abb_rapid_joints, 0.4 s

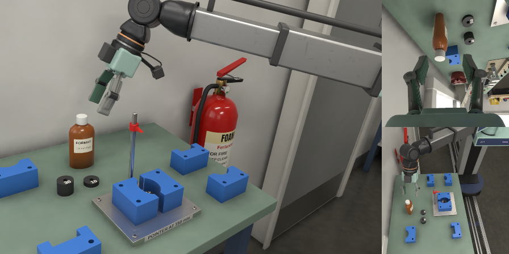R joints 50 96 189 157 16 -75 -38, 657 -640 163, 42 -10 -90, 23 97 0, 60. Torso joints 651. Camera 1034 25 472, -65 -64 -42, -74 66 13
MoveAbsJ [50.4,95.5,188.8,157.2,15.6,-75.5,-38.2], vmax, fine, tool0;
g_MoveTo 60.4;
Set_torso [651.1];

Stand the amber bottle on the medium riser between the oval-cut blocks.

MoveAbsJ [50.4,95.6,196.9,165.5,15.3,-74.9,-37.5], vmax, fine, tool0;
